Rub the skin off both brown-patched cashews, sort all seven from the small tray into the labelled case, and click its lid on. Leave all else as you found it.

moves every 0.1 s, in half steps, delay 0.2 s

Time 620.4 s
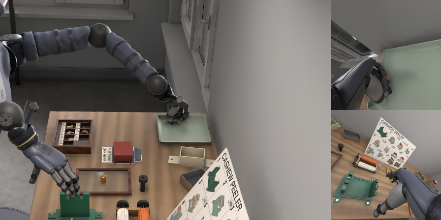C530 R446725529500600500597500477096t515488623i521606624m504606625r487607622l472604602e361725516 L533779698500600500425500433003t518467606i518442608m507455563r490457556l478459551e455706732

hold
hold
hold
hold
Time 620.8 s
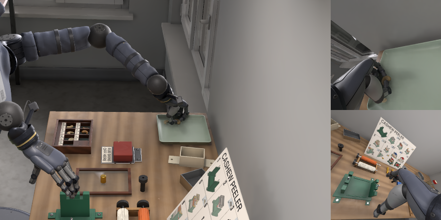C530 R446725529500600500597500477096t515488623i521606624m504606625r487607622l472604602e361725516 L533779698500600500425500433003t517466606i518442608m507455563r490457556l478459551e455706732

hold
hold
hold
hold
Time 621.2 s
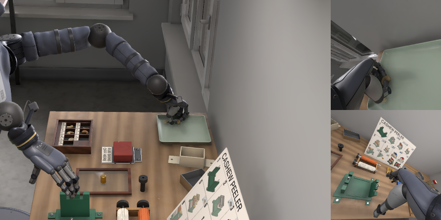C530 R446725529500600500597500477096t515488623i521606624m504606625r487607622l472604602e361725516 L533779698500600500425500433003t517466606i518442608m507455563r490457556l478459551e455706732

hold
hold
hold
hold
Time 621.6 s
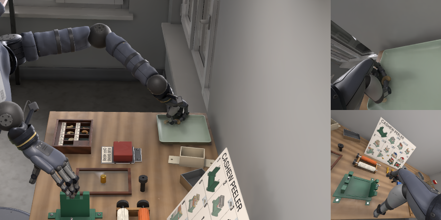C530 R446725529500600500597500477096t515488623i521606624m504606625r487607622l472604602e361725516 L533779698500600500425500433003t517466606i518442608m507455563r490457556l478459551e455706732

hold
hold
hold
hold
